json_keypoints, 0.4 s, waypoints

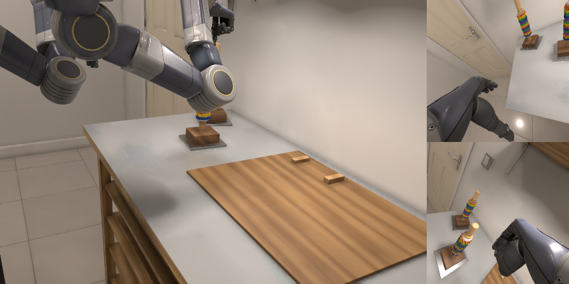R 570 -262 351, 20 0 -98, 97 -16 20, 0, tips 21 44 80, 18 46 124, 6 44 74, -10 40 66, -23 39 60. L 488 163 241, 0 0 -100, -100 0 0, 96, tips 15 12 123, 21 -106 124, 4 -106 125, -13 -107 122, -28 -104 102. Base. Camera -504 -727 501, 86 36 -37, 40 -91 5
{"right": {"points": [545.8, -261.7, 468.5, 560.7, -260.0, 349.1, 580.0, -263.3, 353.1], "thumb": [20.7, 43.6, 80.4], "index": [17.6, 45.9, 123.9], "middle": [6.0, 43.5, 74.5], "ring": [-10.0, 39.9, 66.3], "little": [-22.6, 39.1, 59.8]}, "left": {"points": [488.2, 162.6, 360.5, 429.9, 162.8, 240.6, 545.9, 162.8, 240.4], "thumb": [15.1, 12.0, 123.1], "index": [21.1, -105.7, 124.2], "middle": [4.0, -106.2, 125.3], "ring": [-12.5, -106.9, 121.5], "little": [-28.1, -104.4, 102.2]}, "base": [0.0, 0.0, 0.000]}

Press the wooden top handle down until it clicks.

{"right": {"points": [507.5, -299.3, 469.9, 514.5, -300.2, 349.7, 534.1, -303.6, 352.5], "thumb": [20.8, 43.7, 79.9], "index": [16.7, 47.9, 124.5], "middle": [5.9, 43.6, 74.7], "ring": [-10.0, 39.9, 66.2], "little": [-22.0, 38.7, 60.2]}, "left": {"points": [489.4, 162.3, 360.0, 430.9, 162.6, 240.2, 546.9, 162.6, 239.7]}, "base": [0.2, -0.1, 0.000]}
